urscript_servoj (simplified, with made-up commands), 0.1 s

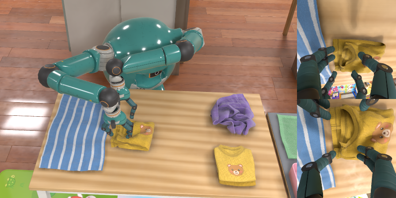R joints 140 89 -87 101 118 -93 -22, 509 -267 833, -9 16 -98, 41 90 11, 52, tips 0 -35 145, 12 34 146, -12 34 146. L joints 158 7 -85 69 -74 89 160, 420 -226 835, 23 5 -97, 40 91 14, 57, tips 0 38 145, 12 -37 146, -12 -37 147. Torso joints 222. Base. Camera 1518 -526 1993, -68 26 -68, 34 94 2
right: servoj([2.4350, 1.5495, -1.5201, 1.7703, 2.0643, -1.6167, -0.3858])
right: rq_move(150)
right: set_thumb([0.000, -0.035, 0.145])
right: set_index([0.012, 0.034, 0.146])
right: set_middle([-0.012, 0.034, 0.146])
left: servoj([2.7610, 0.1206, -1.4841, 1.2027, -1.2856, 1.5603, 2.7878])
left: rq_move(139)
left: set_thumb([0.000, 0.038, 0.145])
left: set_index([0.012, -0.037, 0.146])
left: set_middle([-0.012, -0.037, 0.147])
set_torso([0.222])
set_base([0.000, 0.000, 0.0000])

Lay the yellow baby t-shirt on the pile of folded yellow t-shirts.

right: servoj([2.4237, 1.5661, -1.5219, 1.7858, 2.0640, -1.5966, -0.3672])
right: rq_move(149)
left: servoj([2.7564, 0.1126, -1.4900, 1.2026, -1.2885, 1.5655, 2.7658])
left: rq_move(137)
left: set_index([0.012, -0.037, 0.147])
